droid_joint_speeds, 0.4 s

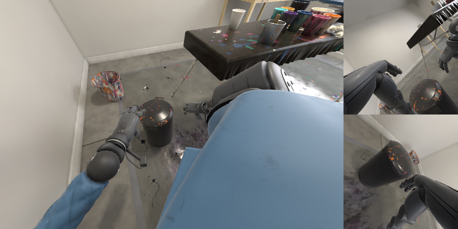R joints -25 12 42 126 32 -47 -24, 317 -535 401, -7 -36 -93, 100 -9 -4, 94, tips 17 -8 123, 29 102 125, 6 102 125, -18 102 121. L joints 83 1 -87 102 14 -36 44, 497 -260 580, 17 -53 -83, -26 79 -56, 96, tips 17 13 122, 29 -101 125, 6 -107 125, -18 -107 121. Torso joints 7. Camera 271 -70 985, 24 -56 -79, -92 -39 0

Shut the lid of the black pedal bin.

done
